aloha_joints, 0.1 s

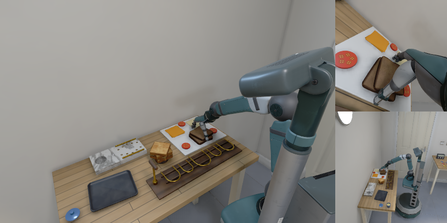R joints -11 6 117 20 0, 551 113 41, 0 0 -100, 98 19 0, 96, tips 16 -22 119, 22 115 120, 4 119 123. Torso joints 456. Camera -306 504 731, 84 -20 -50, -26 -96 -4
[-0.195, 0.108, 2.045, 0.347, 0.001, 1.00, 0.016, -0.022, 0.119, 0.022, 0.115, 0.120, 0.004, 0.119, 0.123, 0.456]

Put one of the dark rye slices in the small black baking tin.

[-0.195, 0.108, 2.045, 0.346, 0.001, 1.00, 0.016, -0.022, 0.119, 0.022, 0.119, 0.119, 0.004, 0.121, 0.123, 0.456]
